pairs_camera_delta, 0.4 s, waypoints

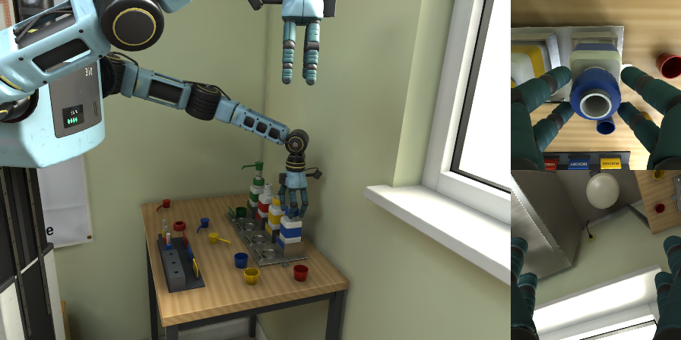R 73 -166 650, -4 95 31, 7 -30 95, 112, tips 19 -66 131, 19 66 131, -19 66 131, -19 -66 131. L 116 125 1198, -4 95 30, 32 30 -90, 41, tips 19 29 131, 19 -29 131, -19 -28 132, -19 29 132. Base. Camera 642, 4 -95 -31

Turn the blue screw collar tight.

R: position x=+1 y=+1 z=+0 rotation rx=+0.0 ry=+0.0 rz=-0.1 | L: position x=+0 y=-1 z=+0 rotation rx=+2.1 ry=-56.5 rz=-18.1 grip=+1 thumb thumb_x=+0 thumb_y=+0 thumb_z=+0 index index_x=+0 index_y=+0 index_z=+0 middle middle_x=+0 middle_y=-1 middle_z=-1 ring ring_x=+0 ring_y=+0 ring_z=+0 | base forward=+0 left=+0 turn_left=+0.0
